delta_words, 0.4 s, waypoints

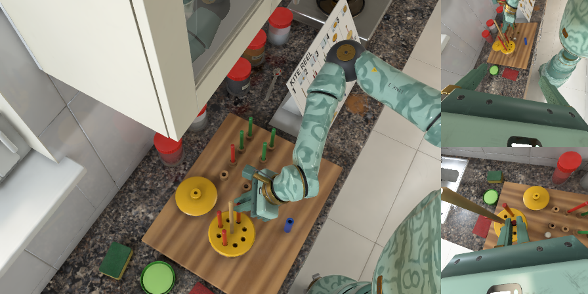R 12 1044 390, -62 78 5, 8 1 100, 10. L 34 814 -38, 4 67 74, 83 39 -39, 110. Camera 1325, -3 88 47, 100 3 0

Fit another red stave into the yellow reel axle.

R down 18 near 1 tipaway 0 close 10 L right 0
